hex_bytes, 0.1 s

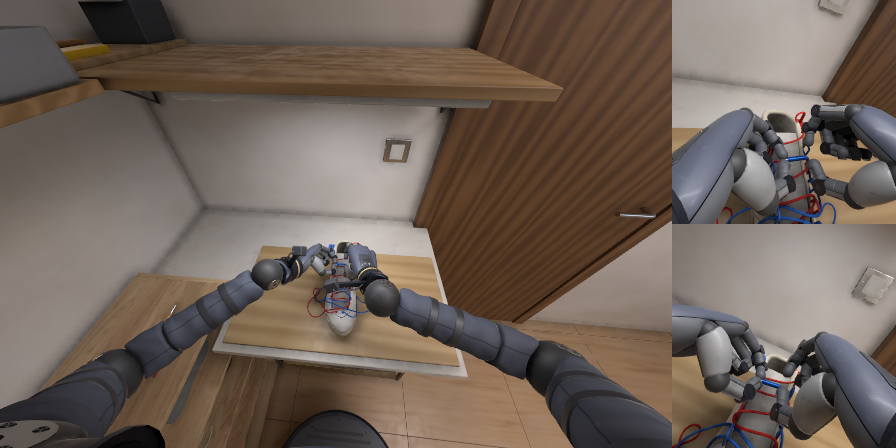R 28 549 393, -29 87 41, 5 -41 91, 5, tips 17 33 106, 18 62 108, 6 43 74, -10 40 66, -21 39 59. L 5 562 393, 80 59 -3, -2 -2 -100, 0, tips 17 -37 105, 19 -52 107, 6 -44 67, -10 -42 59, -22 -41 54. Base. Camera 1560, 0 70 71, 100 0 0

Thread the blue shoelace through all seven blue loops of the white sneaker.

8107FC82A7EA85B832F19800800800800800800800800800800800800800800800800800800800800800FFF800800800800800800800800800800800800800800800800800800
